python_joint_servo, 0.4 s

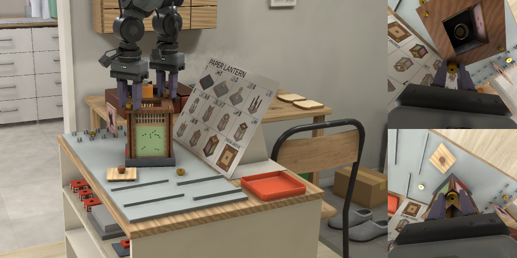R joints 70 7 -110 100 -71 -23 146, 308 6 958, 0 0 -100, -59 81 0, 35. L joints 89 9 -132 87 -48 1 -154, 448 73 959, 0 0 -100, -59 81 0, 28. Torso joints 779. Base. Camera -182 -1397 1362, 42 85 -31, 90 -44 2
right.servo_j([1.219, 0.130, -1.917, 1.739, -1.239, -0.407, 2.546])
right.gripper.move(0.035)
left.servo_j([1.548, 0.151, -2.296, 1.527, -0.843, 0.011, -2.695])
left.gripper.move(0.028)
torso.move(0.779)
base.move(0.000, 0.000, 0.000)

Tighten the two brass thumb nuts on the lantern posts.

right.servo_j([1.222, 0.129, -1.921, 1.740, -1.235, -0.406, 2.519])
left.servo_j([1.543, 0.152, -2.292, 1.524, -0.847, 0.007, -2.678])
left.gripper.move(0.034)
